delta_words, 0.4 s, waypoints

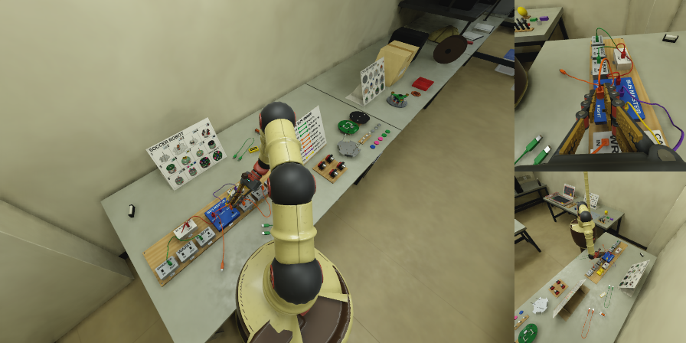R -121 933 500, -61 58 -54, -66 1 75, 15. Base. Camera 1084, 0 80 61, 100 0 0

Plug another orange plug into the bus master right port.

R right 1 down 39 away 9 cw 3 close 15 B500500500
